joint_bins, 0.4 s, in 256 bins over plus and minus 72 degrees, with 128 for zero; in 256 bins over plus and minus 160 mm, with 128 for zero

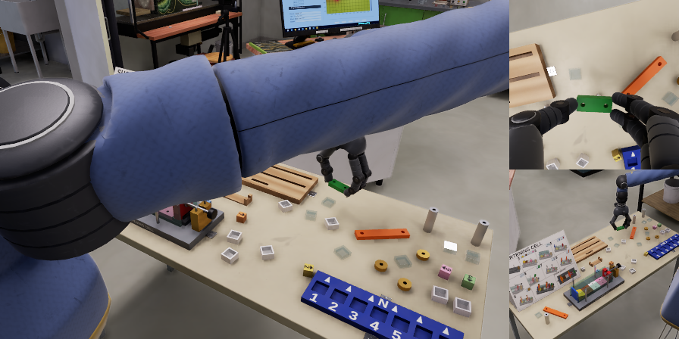R joints 106 55 -121 96 -72 6 -109, 769 -477 128, 0 -2 -100, -51 -86 1, 54, tips 0 -38 176, 15 38 178, -15 38 178. Torso joints 784. Base. Camera -160 -498 727, 81 24 -53, 29 -96 2

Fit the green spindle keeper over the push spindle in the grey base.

129 124 133 148 126 125 187 66 128 128 128 128 128 128 128 128 128 130 128 128 128
